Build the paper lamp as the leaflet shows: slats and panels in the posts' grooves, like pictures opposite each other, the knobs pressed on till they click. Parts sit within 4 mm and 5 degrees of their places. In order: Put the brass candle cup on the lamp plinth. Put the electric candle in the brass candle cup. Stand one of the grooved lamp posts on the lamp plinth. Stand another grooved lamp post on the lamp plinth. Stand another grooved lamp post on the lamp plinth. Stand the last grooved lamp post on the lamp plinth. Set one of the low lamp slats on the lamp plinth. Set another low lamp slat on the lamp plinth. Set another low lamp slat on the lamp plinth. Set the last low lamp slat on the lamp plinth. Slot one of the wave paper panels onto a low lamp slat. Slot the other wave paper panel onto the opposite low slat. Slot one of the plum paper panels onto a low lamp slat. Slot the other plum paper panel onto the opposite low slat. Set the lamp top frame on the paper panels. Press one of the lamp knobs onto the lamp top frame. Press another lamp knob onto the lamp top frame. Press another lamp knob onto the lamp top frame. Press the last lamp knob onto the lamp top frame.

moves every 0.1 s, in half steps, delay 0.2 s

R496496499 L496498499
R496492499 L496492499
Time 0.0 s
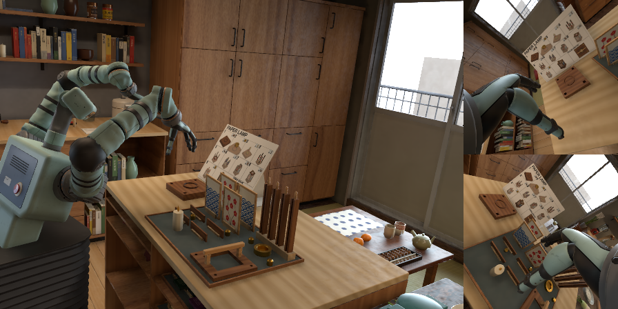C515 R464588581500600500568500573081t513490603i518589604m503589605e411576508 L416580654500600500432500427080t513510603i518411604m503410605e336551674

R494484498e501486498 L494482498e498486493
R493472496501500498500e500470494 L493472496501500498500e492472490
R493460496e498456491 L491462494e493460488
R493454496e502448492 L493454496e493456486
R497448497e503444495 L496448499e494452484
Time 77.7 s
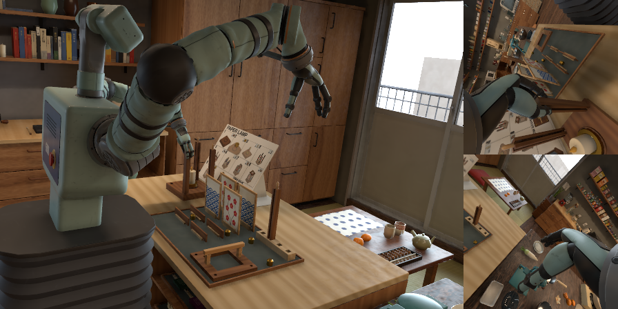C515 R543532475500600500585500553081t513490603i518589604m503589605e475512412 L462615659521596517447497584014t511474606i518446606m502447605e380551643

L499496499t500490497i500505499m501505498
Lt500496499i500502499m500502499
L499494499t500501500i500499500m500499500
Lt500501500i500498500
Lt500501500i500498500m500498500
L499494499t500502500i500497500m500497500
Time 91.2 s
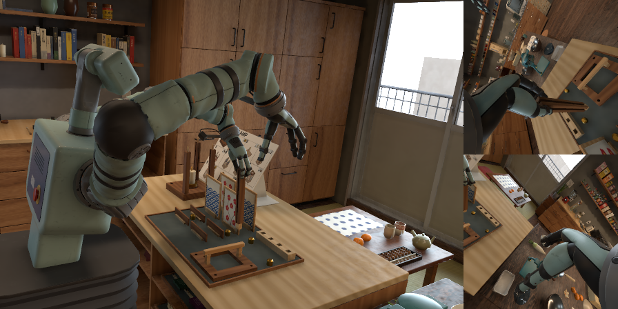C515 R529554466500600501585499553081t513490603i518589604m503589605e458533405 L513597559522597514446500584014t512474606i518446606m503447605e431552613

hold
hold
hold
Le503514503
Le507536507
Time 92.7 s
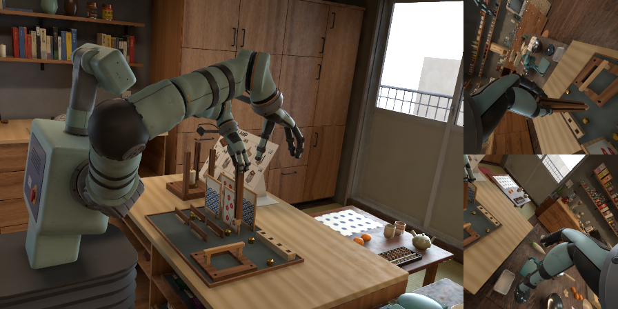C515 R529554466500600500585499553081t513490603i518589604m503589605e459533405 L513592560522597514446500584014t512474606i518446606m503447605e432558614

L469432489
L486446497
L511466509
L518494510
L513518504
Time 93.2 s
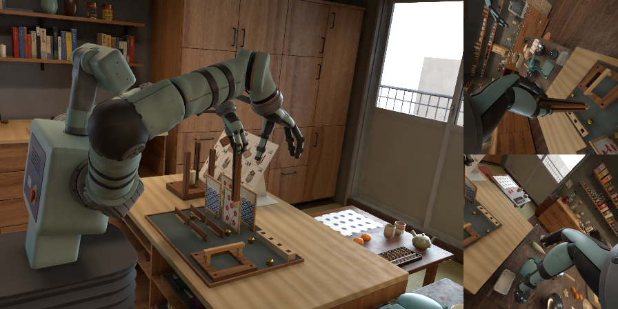C515 R529554466500600500585499553081t513490603i518589604m503589605e459533405 L510577558522596514446500584014t512474606i518446606m503447605e430550612

L504516501
hold
hold
hold
R497498500 L496498501
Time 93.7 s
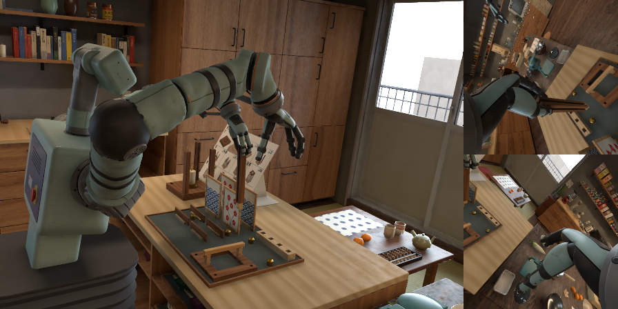C515 R529554466500600500585500553081t513490603i518589604m503589605e459533405 L513579559522597514446500584014t512474606i518446606m503447605e432551611

R500508503e506510503 L500510503e508526503
R500526503e506524506 L500526503e517556509
R501540504499500501500e504538507 L501542504499500501500e521572513
R501548504e503544508 L500552503e520576514
R499546501e500546508 L499548501e518568513
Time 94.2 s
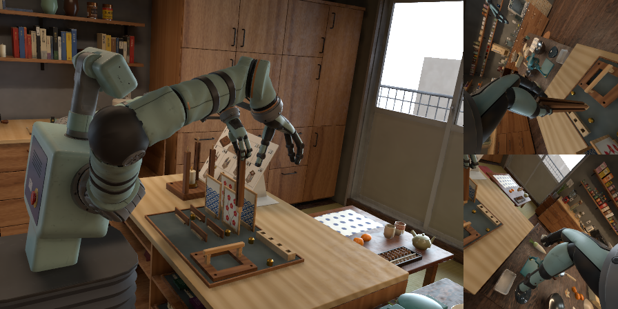C515 R529559466500600500585500553081t513490603i518589604m503589605e459535405 L514584560522597514446500584014t512474606i518446606m503447605e434557612

R496538499e499546507 L497538500e517558511
R493534499e500544508 L494534497e517554511
R493532499e501544510 L493532499e517552511
R494532500e501546510 L494530500e517550511
R496528499e500546511 L496526499e516546510
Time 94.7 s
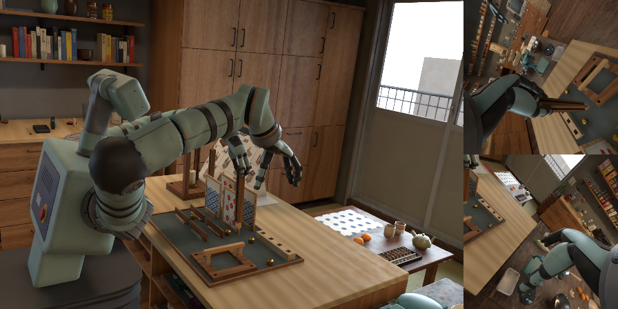C515 R530572467500600500585500553081t513490603i518589604m503589605e458548407 L514597560521597514446500584014t512474606i518446606m503447605e438575616

R493514496500500500500e497540511 L494514500e516536507
R490498496e497520506 L492496497501500499500e508516503
hold
hold
R497500500500500500500 L497500500
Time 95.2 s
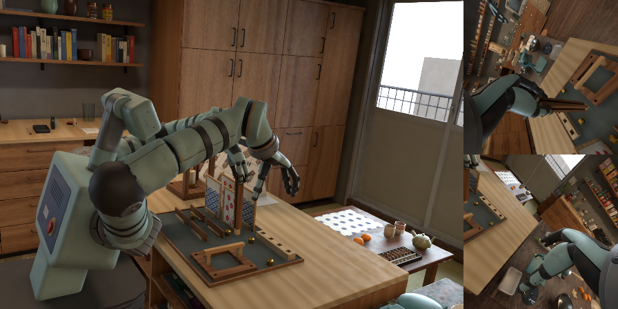C515 R529577466500600500585500553081t513490603i518589604m503589605e456559409 L514602560522597514446500584014t512474606i518446606m503447605e442585618

R500500503
E502495
E508475
E517445
E526416
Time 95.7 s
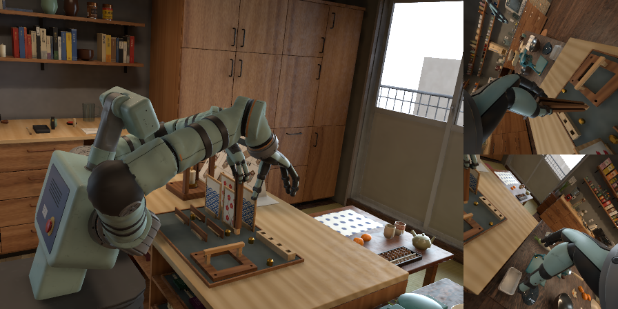C515 R529577466500600501585500553081t513490603i518589604m503589605e456559409 L514602559522597514446500584014t512474606i518446606m503447605e442585618

E531402
E529409
E520435
hold
hold
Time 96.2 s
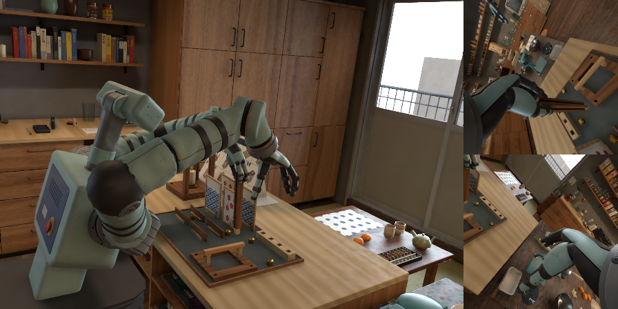C515 R529577466500600501585500553081t513490603i518589604m503589605e456559409 L513602559522597514446500584014t512474606i518446606m503447605e442585618

hold
hold
hold
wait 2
R494492499 L494490499
R493480497e503484498 L494480499e497488495
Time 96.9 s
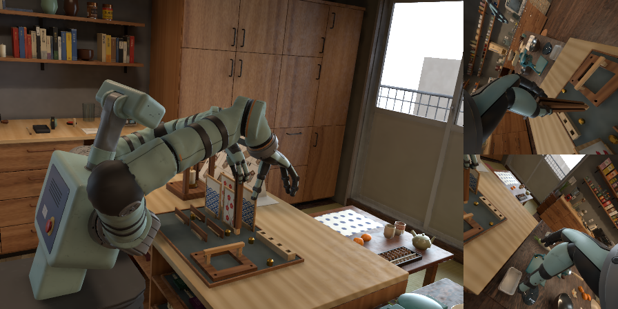C515 R529577466500600501585500553081t513490603i518589604m503589605e456559409 L513602559522597514446500584014t512474606i518446606m503447605e442585618

R493468497500500497500e504468492 L494466499500500497500e493474490
R493458497e505454489 L493454497e491462487
R492450499e507450493 L493450497e491458484
R494444499e512450496 L496444501e492454481
R498450501e511452495 L497452502e493458483
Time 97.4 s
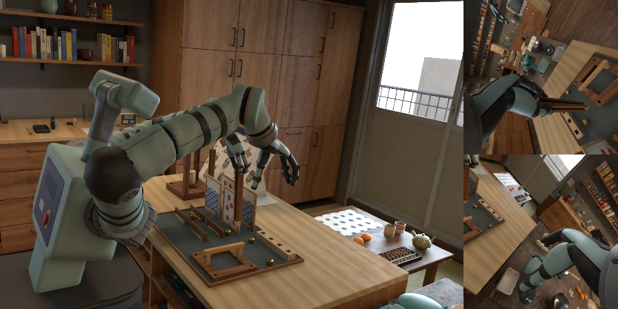C515 R528569466501600501585499553081t513490603i518589604m503589605e456553407 L513593559523596514446500584014t512474606i518446606m503447605e440579616

R500458503e508454494 L498460501e492460486
R497460502e507456493 L498460501e492462486
R496458501e507456493 L497458502e494462485
R497456500e508456494 L496456501502500499500e494460485
R497456500e509458496 L496456501e494462485
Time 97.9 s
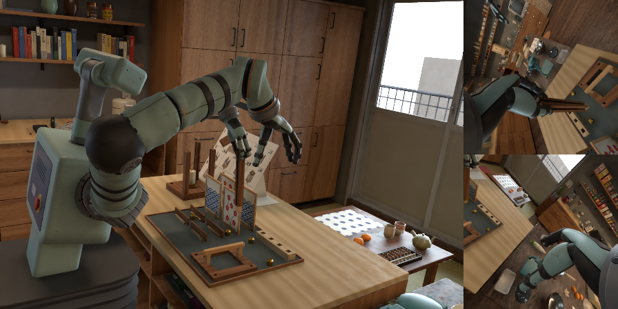C515 R528556466501600500585499553081t513490603i518589604m503589605e457539406 L513581559523596514446500584014t512474606i518446606m503447605e437566612

R498456501e509460496 L498458501e494462485
R500462503e509460496 L498462501e495464486
R497460502e509460496 L498460501e495464486
R497458502e509460496 L498460501e495464486
R498458501e508460497 L497458502e497464485
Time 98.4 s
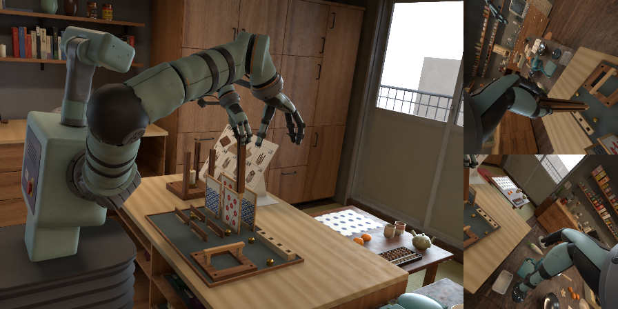C515 R528545466501600501585499553081t513490603i518589604m503589605e458527404 L513570559523596515446500584014t512474606i518446606m503447605e435555609

R498460501e508460497 L497460502e498466487
R498460501500500500500e509460499 L498460501498500501500e498466487
R498462501e509462499 L498462501e500466486
R498470501e508464497 L498472501e498474490
R498482501500500500500e506476498 L498484501
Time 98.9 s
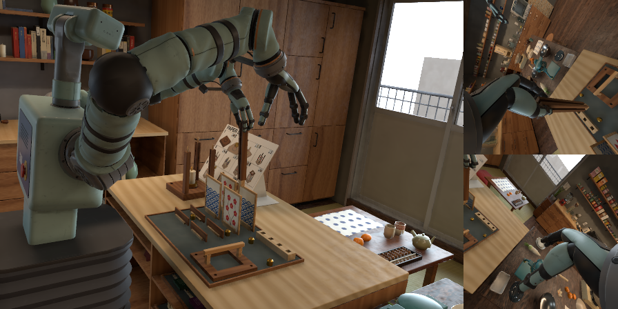C515 R529534466501600500585499553081t513490603i518589604m503589605e460516403 L513559559522596514446500584014t512474606i518446606m503447605e433545605

R497494502 L497494502
R497498502
hold
hold
L496494498500500500500
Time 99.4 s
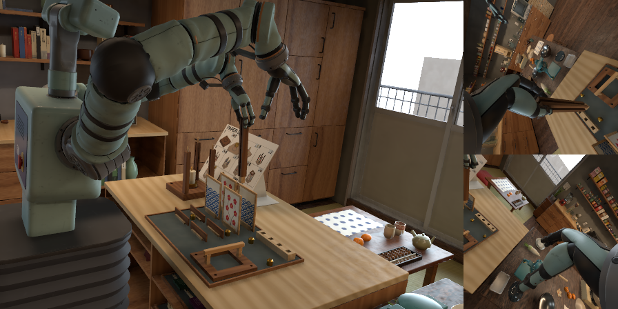C515 R529532466500600500585500553081t513490603i518589604m503589605e461511403 L513557560522596514446500584014t512474606i518446606m503447605e433541604

B502500500
B511500500
B525499500
B536499500
B538499500
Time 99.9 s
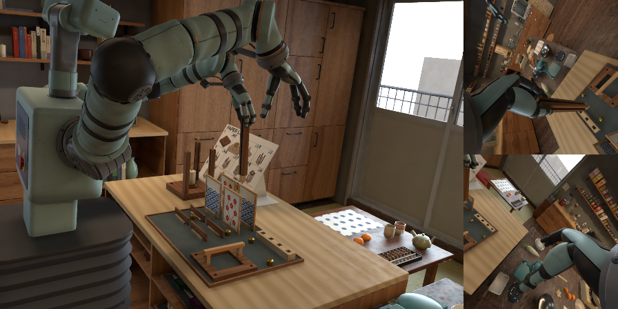C515 R530531467501600501585499553081t513490603i518589604m503589605e462511404 L515556560523596515446500584014t512474606i518446606m503447605e434541605

L511504512 B532500500
B519500500
hold
hold
hold
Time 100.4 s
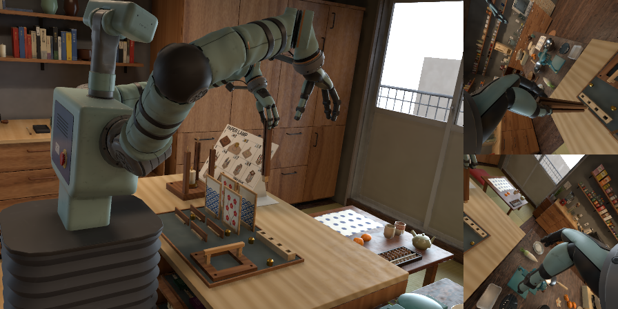C515 R549533478499600500585501553081t513490603i518589604m503589605e476511412 L533559571521597514446500584014t512474606i518446606m503447605e448541614

hold
hold
hold
hold
hold
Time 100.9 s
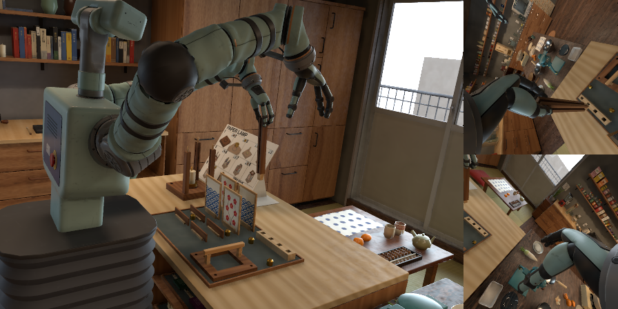C515 R545532475500600500585500553081t513490603i518589604m503589605e477511412 L529557569522597514446500584014t512474606i518446606m503447605e449541613

hold
L487492499
R497498500 L483486514500498500500
L473474531500494500500
L455464554500482500500
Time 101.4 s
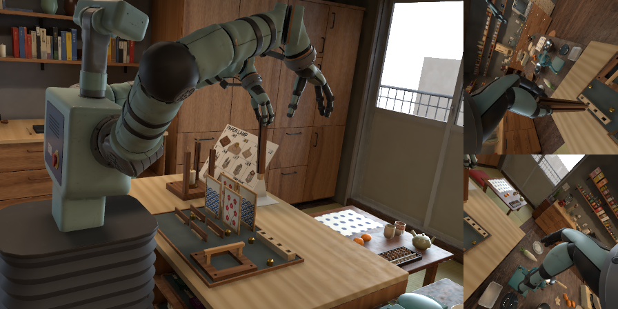C515 R544532475501600501585499553081t513490603i518589604m503589605e476510412 L528556569522596515446500584014t512474606i518446606m503447605e448541614

L439460570500470500500
L434462576500458500500
L439468577500450500500
L447476577500446500500
L451482576500446500500
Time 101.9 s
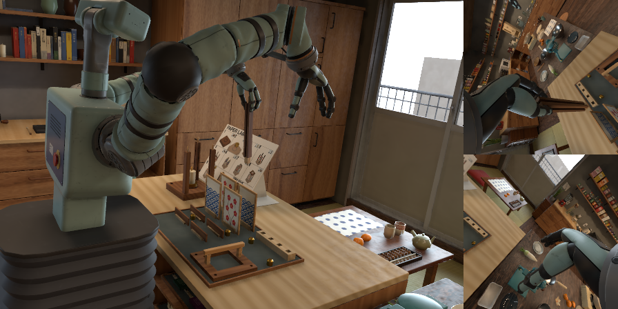C515 R545532476500600500585499553081t513490603i518589604m503589605e476511412 L516548587518596520425500567014t512474606i518446606m503447605e435535626

L453486579501446502500
L454488581501446502500
L454490581501448502500
L454494581500448500500
L456498583502446499500
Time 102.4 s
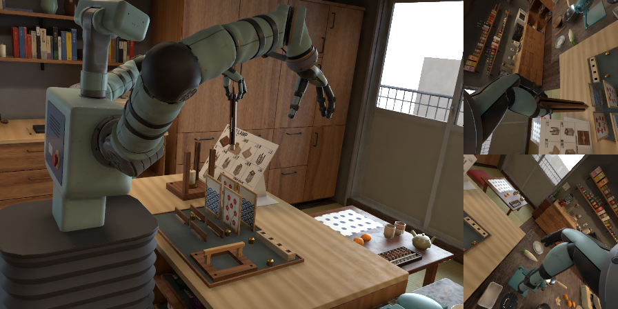C515 R545532476500600500585500553081t513490603i518589604m503589605e476511412 L502544612504596527401500516014t512474606i518446606m503447605e415527634

L457500582503446500500
L458504583501446502500
L458508583501446502500
L459510580501446502500
L459514580501446502500
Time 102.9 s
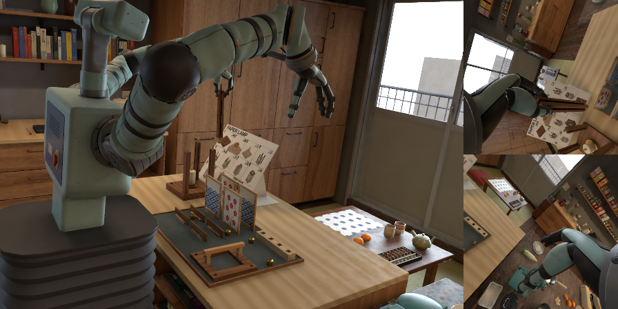C515 R545532476500600500585499553081t513490603i518589604m503589605e476511412 L492545633492596526405500470014t512474606i518446606m503447605e406524636

L456518580501446502500
L455520578503446500500
L455524578503446500500
L454528577500446500500
L452532571500448500500
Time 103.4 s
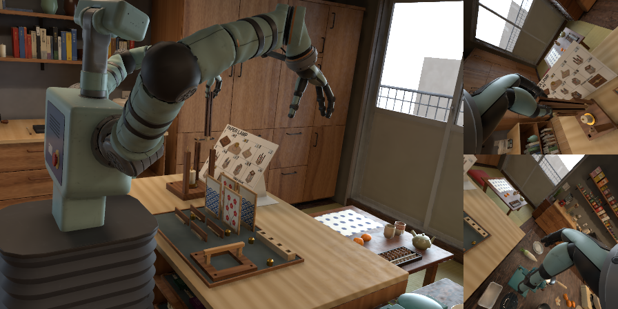C515 R545532476500600500585499553081t513490603i518589604m503589605e476511412 L481551656480596519432500426014t512474606i518446606m503447605e401524637

L450536567501448502500
L446542562501446502500
L444546556501446502500
L443552550501446502500
L441558542502446499500
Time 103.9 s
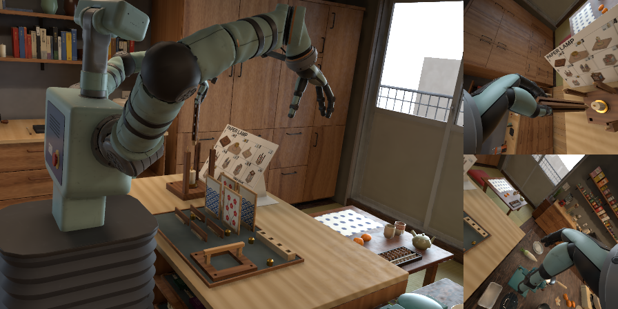C515 R545532476500600500585499553081t513490603i518589604m503589605e476511412 L468562675473596506478499403014t512474606i518446606m503447605e400526638

L441562532502448499500
L443566523500448500500
L447572515500446500500
L451576507501448502500
L460578502502456499500
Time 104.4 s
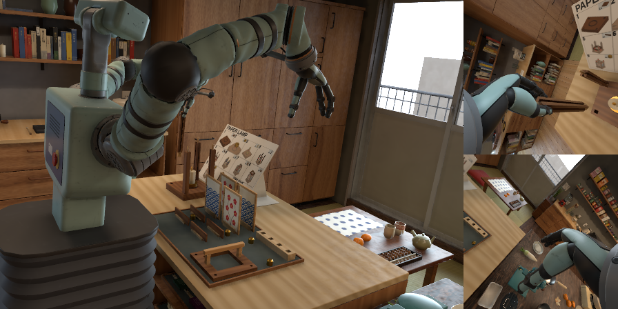C515 R545532476500600500585499553081t513490603i518589604m503589605e476511412 L453579685474596492529499404014t512474606i518446606m503447605e400531639

L469578498502468499500
L480570497500480500500
L489556498500490500500
L493538497500496500500
L498522497
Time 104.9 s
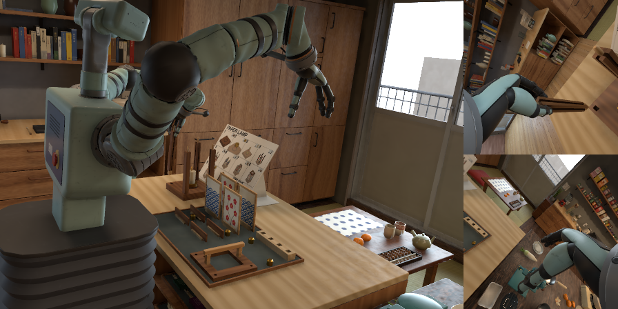C515 R545532476500600500585499553081t513490603i518589604m503589605e476511412 L445601685478596484558500418014t512474606i518446606m503447605e402538641

L499512498
L499504498
hold
hold
hold
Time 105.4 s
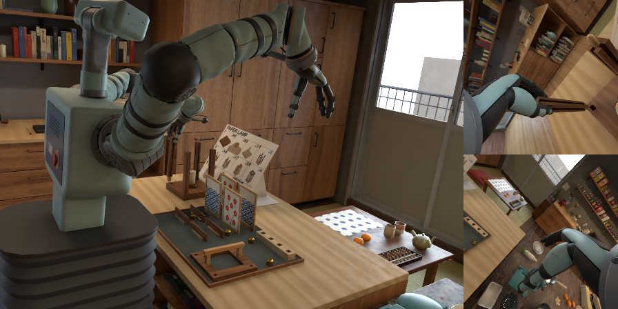C515 R545532476500600500585499553081t513490603i518589604m503589605e476511412 L444606685478596484559500419014t512474606i518446606m503447605e403542641

hold
hold
L500496497
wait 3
L499500498499502498500
L500502500498504497500
L498502501498504494500
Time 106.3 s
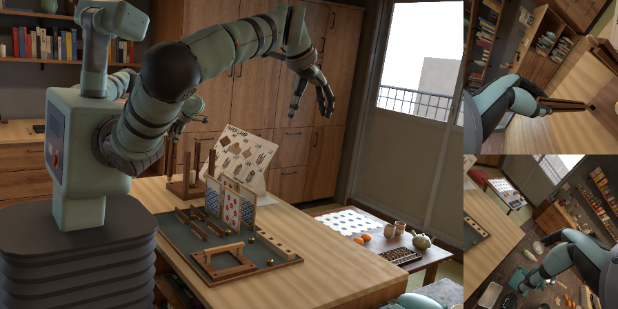C515 R545532476500600500585499553081t513490603i518589604m503589605e476511412 L445606685479596484558500419014t512474606i518446606m503447605e403542641

L498502501498502494500
L500502500497504495500
L500500500
L499498498500502497500
L499498498
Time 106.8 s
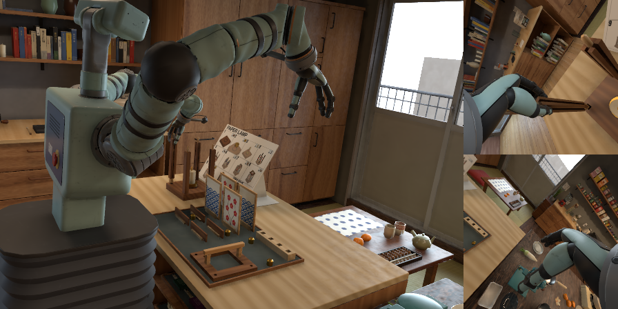C515 R545532476500600500585499553081t513490603i518589604m503589605e476511412 L445608685482597482555495417014t512474606i518446606m503447605e401542642

L499498498499500498500
hold
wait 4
L497498500
L497500500
L499502498
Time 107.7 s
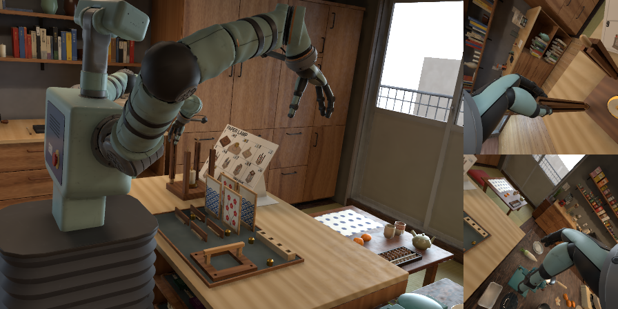C515 R545532476500600500585499553081t513490603i518589604m503589605e476511412 L445608685483597482555494417014t512474606i518446606m503447605e401543642

L499506498
L497510500
L497512500
L499514498
L499512498
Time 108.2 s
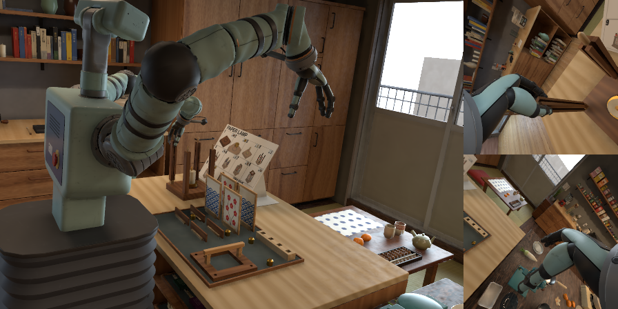C515 R545532476500600500585499553081t513490603i518589604m503589605e476511412 L445610686483597482555494417014t512474606i518446606m503447605e401544642

L499508498
L499506498
hold
hold
L498498497
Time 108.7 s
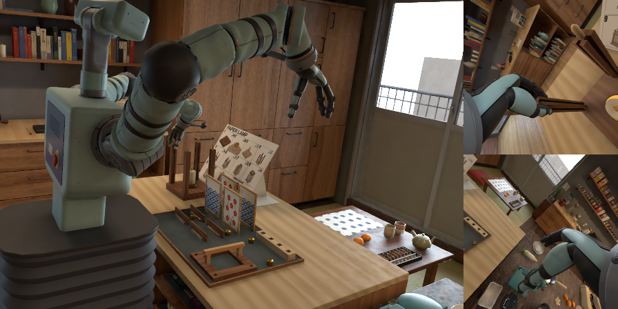C515 R545532476500600500585499553081t513490603i518589604m503589605e476511412 L445614686483597482555494417014t512474606i518446606m503447605e402545642

hold
hold
E499503
E489519
E473548
E455579
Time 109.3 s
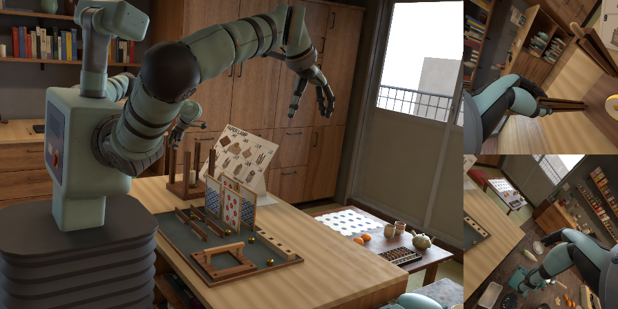C515 R545532476500600500585499553081t513490603i518589604m503589605e476511412 L445614685483597482555494417014t512474606i518446606m503447605e402546642

E444598
E444598
E456577
hold
hold
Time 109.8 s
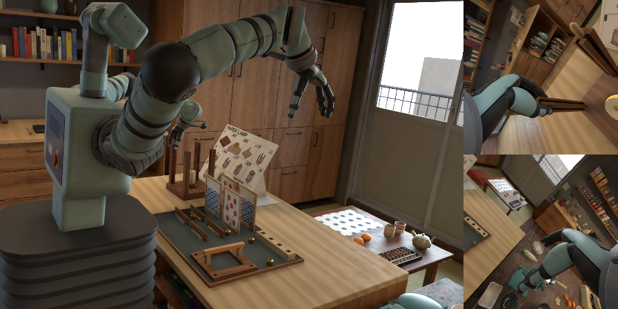C515 R545532476500600500585499553081t513490603i518589604m503589605e476511412 L445614685483597482555494417014t512474606i518446606m503447605e402546642

hold
hold
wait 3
L498496499t500491498i500504499m500504498
L497494500t500499500i500501500m500501500
Lt500501500i500499500m500499500
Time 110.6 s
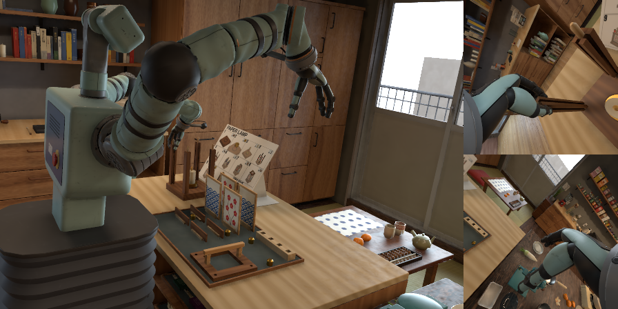C515 R545532476500600500585499553081t513490603i518589604m503589605e476511412 L445614685483597482555494417015t512474606i518446606m503447605e402546642

L498496499t500501500i500498500m500498500
Lt500501500i500498500m500498500
L500494497t500502500i500497500m500497500
L498482499t500508499i500494500m500493500
L498470499t500509498i500492499m501490500
L498458499t500506498i499495499m501493500
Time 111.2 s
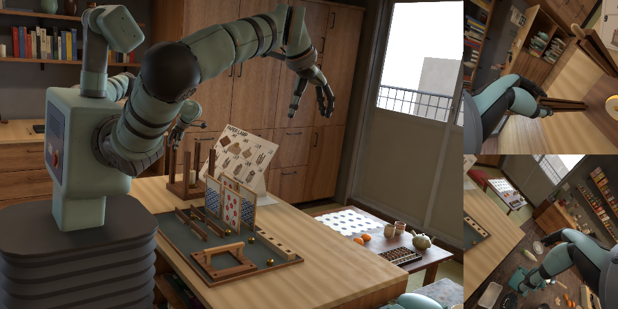C515 R545532476500600500585499553081t513490603i518589604m503589605e476511412 L445614686483597482555494417020t512477606i518444606m502445605e402545642

L498448496500502500500i499499500m501498500
L497446488500504500500t500500499m500502500
L500448477500508500500i500501500m500502500
L504450455500520503500
L505456436500534503500
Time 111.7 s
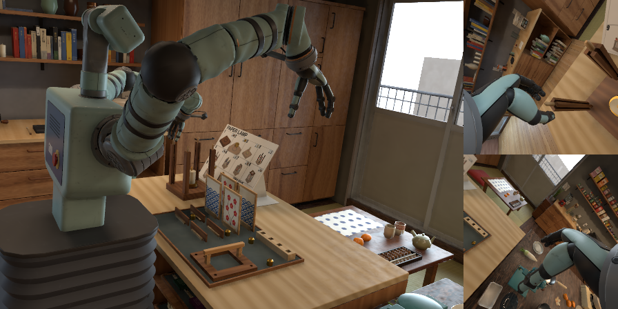C515 R545532476500600500585499553081t513490603i518589604m503589605e476511412 L445603685483597483553494416034t512484604i518438606m503437605e399540642

L506470422499544502500
L510490413499550502500
L514510411500552503500
L519526412500552503500
L522538414500550500500
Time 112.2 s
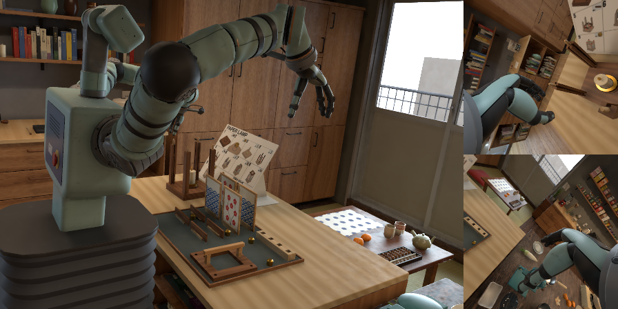C515 R545532476500600500585500553081t513490603i518589604m503589605e476511412 L447594667477597491523496403032t512483604i518438605m503438605e389533641

L527548418498550499500
L530556420498552499500
L534560421500552497500
L540564423498552496500
L546568425498552496500e546542505
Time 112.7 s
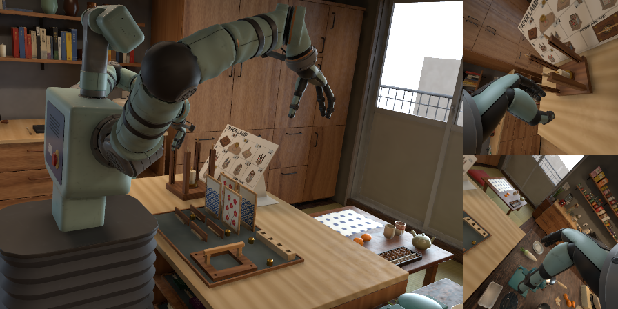C515 R545532476500600500585500553081t513490603i518589604m503589605e477511412 L453605644475597504474498404032t512483604i518438605m503438605e390537642

L554568428499552494500e554550501
L560568430498550493500e553556500
L562570437496546492500e551558496
L560570447496542492500
L547566460495532494500
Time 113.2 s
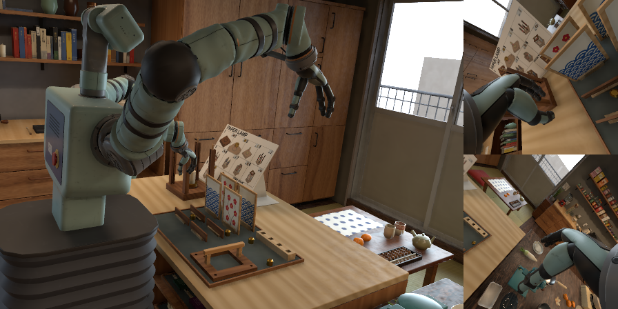C515 R545532476500600500585500553081t513490603i518589604m503589605e477511412 L468626623484598515429499430032t512484604i518438605m503438605e406553642

L533566472496522495500
L519560484498512496500
L508552493
L501538498
L500524500
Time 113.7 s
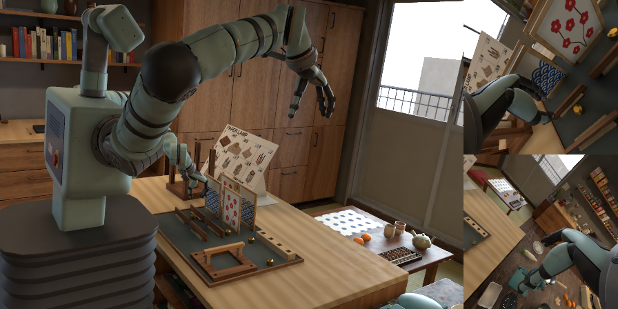C515 R545532476500600500585499553081t513490603i518589604m503589605e476510412 L478642614490598515415500447032t512484604i518438605m503438605e412564639

L498514499
L498506499
hold
hold
hold
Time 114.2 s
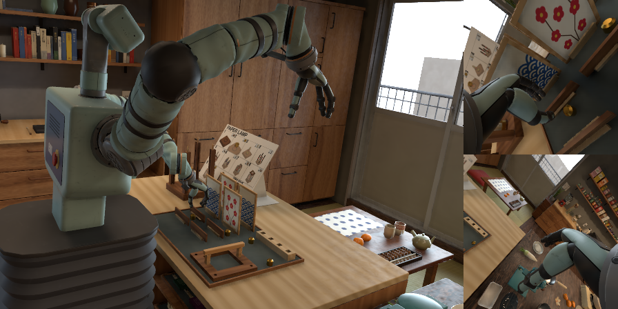C515 R545532476500600500585499553081t513490603i518589604m503589605e476510412 L479649614491599515415500447032t512484604i518438605m503438605e413569638

L497510500t500496500i500504500m500505500
L497524500e509512494
L499524502i500504500
L497516500t500501500i500499500m501500500
L498508499t501497500i500502500m500501500
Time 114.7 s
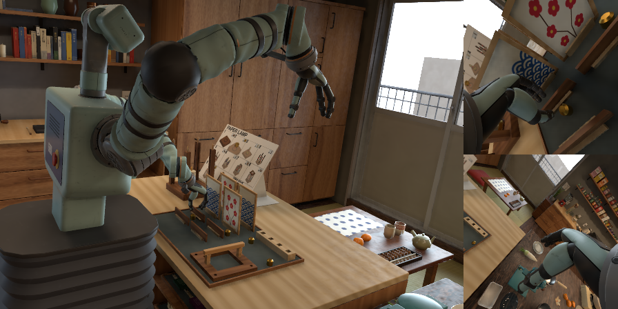C515 R545532476500600500585499553081t513490603i518589604m503589605e477510412 L479653614491599515415500447026t512481604i518442605m503442605e414570637

Lt500499500i500501500
Li500501500m500501500
Lt501495499i500504499m500503499
Lt500500501i500501500m500501500
Lt500496500i500503500m500501500
Lt500501501i500498501m500499501
L496498502
Lm500499500
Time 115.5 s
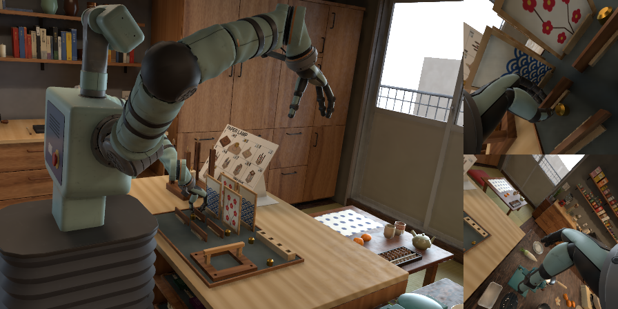C515 R545532476500600500585499553081t513490603i518589604m503589605e476510412 L479655614491599515415500447020t513478604i518445605m504445605e414572637

hold
hold
Lt500495500i501503500m500503500
Li501504500m500504499
Lt500494500m500504499
Lt500494499i500505499m500504499
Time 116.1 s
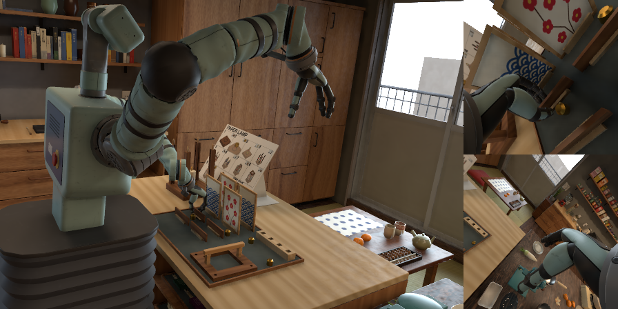C515 R545532476500600500585499553081t513490603i518589604m503589605e477510412 L479655614491599515415500447017t513475605i518445606m504446605e414572637

Lt501493499i499505499m500504499
Lt501493499i499505499m500504499
Lt501494499i499504499m500504499
Lt501495499i500505499m500504499
Lt501492498i500505498m500504499
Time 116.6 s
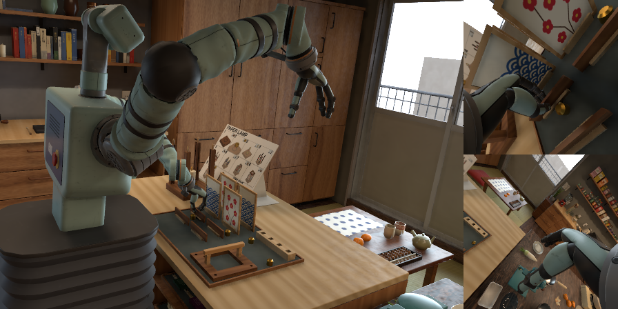C515 R545532476500600500585499553081t513490603i518589604m503589605e476510412 L479655614491599515415500447003t514467604i518451605m504451604e414572637

Lt500491497i500505498m500504499
Lm500504498
Lt500490497m500505498
L500494500t499490496m500505497
L500474500t499489496
L496448502
